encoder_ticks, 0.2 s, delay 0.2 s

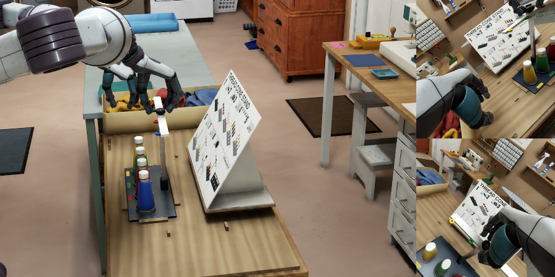R joints 145 35 -113 119 70 -62 78, 674 -5 292, 0 -2 -100, 97 24 -1, 36, tips 21 30 153, 34 86 154, 9 86 155. L joints 119 85 -97 134 61 -57 45, 571 328 187, 1 -1 -100, -98 21 -1, 36, tips 22 -30 154, 34 -86 155, 9 -86 155. Torso joints 441. Base. Camera 563 -1747 971, 13 90 -41, 99 -15 -2
3702,2446,761,3408,2846,1340,2932,36,21,30,153,34,86,154,9,86,155,3397,3019,946,3577,2742,1398,2565,36,22,-30,154,34,-86,155,9,-86,155,441,0,0,2048

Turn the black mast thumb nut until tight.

3685,2502,760,3365,3004,1533,2484,36,21,29,153,34,86,154,9,86,154,3397,3018,946,3577,2741,1396,2566,36,22,-30,154,33,-87,155,9,-86,155,440,0,0,2048
